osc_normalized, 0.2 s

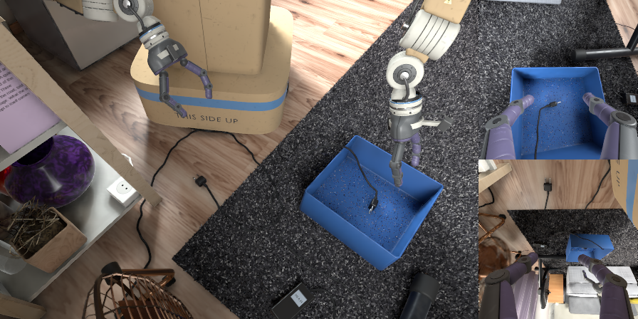R 404 29 296, 36 53 -77, -83 56 0, 64, tips 0 -41 146, 0 40 146. L 466 541 203, 43 31 -85, 78 -60 18, 80, tips 0 49 146, 0 -48 146. Camera 902 217 792, -57 -10 -82, -15 99 -1

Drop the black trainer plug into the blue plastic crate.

[0.000, 0.000, 0.000, 0.000, 0.000, 0.000, -0.02, 0.000, 0.000, 0.000, 0.000, 0.000, 0.000, 0.003, -0.004, 0.013, 0.000, 0.000, 0.000, -0.27, 0.000, 0.000, 0.000, 0.000, 0.000, 0.000]
